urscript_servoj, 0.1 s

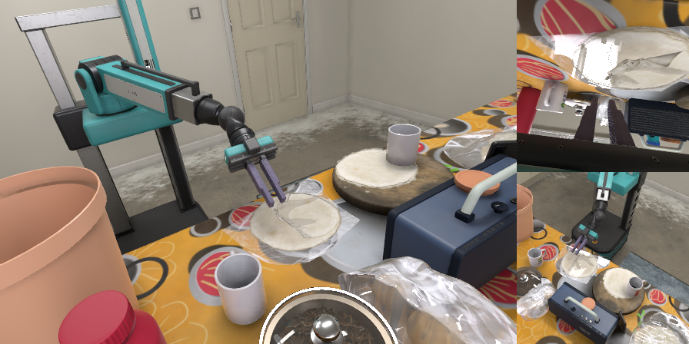R joints -26 80 72 -50 -34 -119, 803 248 830, 87 -4 -50, 5 100 0, 20. Torso joints 552. Camera 1330 -21 1246, -79 35 -50, 47 87 -12
servoj([-0.4621, 1.3881, 0.072, -0.8755, -0.5856, -2.0777])
rq_move(216)
set_torso([0.552])

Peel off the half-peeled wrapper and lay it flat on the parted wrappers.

servoj([-0.4633, 1.4217, 0.068, -0.7214, -0.6582, -2.2183])
